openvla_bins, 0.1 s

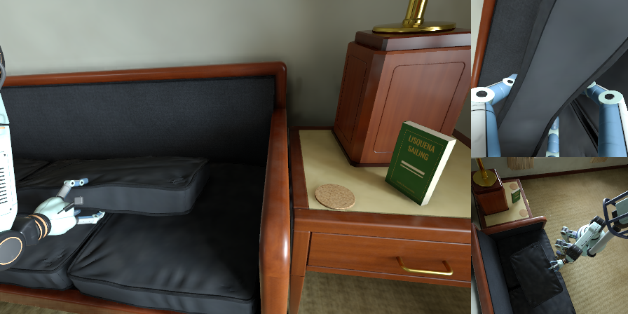R -436 129 695, 10 -18 98, 5 98 18, 87, tips 0 -58 147, 36 30 146, -39 32 145. Camera 966, -8 -85 -52

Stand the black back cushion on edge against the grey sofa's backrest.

130 113 122 122 129 129 128 128 128 128 128 128 128 128 128 128
